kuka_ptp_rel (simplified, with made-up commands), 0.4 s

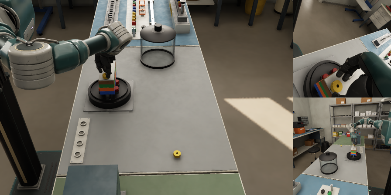R joints 106 53 -112 113 -49 64 105, 395 -94 167, 0 -1 -100, -50 86 -1, 30, tips 15 24 124, 24 69 125, 6 69 125, -10 41 60, -22 40 55. Torso joints 736. Base. Camera 536 -1034 832, 1 76 -65, 100 -2 0

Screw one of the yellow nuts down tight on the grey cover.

PTP_REL {A1 -2.46, A2 -13.46, A3 2.58, A4 -8.65, A5 -0.31, A6 24.07, A7 -34.53}
GRIP(30.5)
SET_ring({ring_x 0.0, ring_y 0.0, ring_z 1.2})
SET_little({little_x 1.3, little_y -1.9, little_z 3.4})
